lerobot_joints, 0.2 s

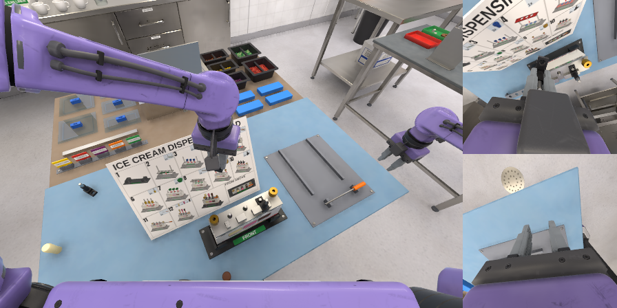R joints 101 68 54 65 -51 -82 -91, 508 -577 91, 0 0 -100, -96 -30 0, 36. L joints 153 8 44 113 -12 -65 62, 393 32 274, 0 0 -100, -20 -98 0, 14. Torso joints 814. Base. Head 0 55. Camera 123 -1 694, 57 0 -82, 0 -100 0
{"right_j1.pos": 101.3, "right_j2.pos": 68.4, "right_j3.pos": 53.9, "right_j4.pos": 65.0, "right_j5.pos": -51.3, "right_j6.pos": -81.8, "right_j7.pos": -91.3, "right_grip.pos": 38, "left_j1.pos": 153.0, "left_j2.pos": 7.6, "left_j3.pos": 43.8, "left_j4.pos": 113.2, "left_j5.pos": -12.0, "left_j6.pos": -64.5, "left_j7.pos": 62.4, "left_grip.pos": 15, "t1.pos": 813.7, "forward.pos": 0.0, "left.pos": 0.0, "turn_left.pos": 0.0, "pan.pos": 0.0, "tilt.pos": 54.9}

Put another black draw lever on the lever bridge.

{"right_j1.pos": 101.3, "right_j2.pos": 68.4, "right_j3.pos": 53.9, "right_j4.pos": 65.0, "right_j5.pos": -51.2, "right_j6.pos": -81.7, "right_j7.pos": -91.4, "right_grip.pos": 38, "left_j1.pos": 156.2, "left_j2.pos": 1.5, "left_j3.pos": 45.1, "left_j4.pos": 115.5, "left_j5.pos": -7.5, "left_j6.pos": -58.8, "left_j7.pos": 73.5, "left_grip.pos": 0, "t1.pos": 813.7, "forward.pos": 0.0, "left.pos": 0.0, "turn_left.pos": 0.0, "pan.pos": 0.1, "tilt.pos": 54.7}
